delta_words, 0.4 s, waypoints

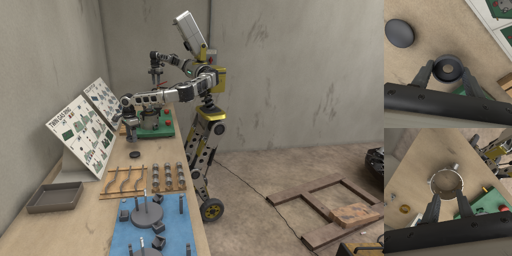R -280 366 1738, 0 100 0, 90 0 -43, 33. L -319 519 1060, 0 100 0, -63 0 78, 57. Base. Camera 571, 0 40 92, 100 -1 0

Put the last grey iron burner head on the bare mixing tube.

R right 0 L left 12 up 78 away 43 tipaway 0 close 10 B500500500
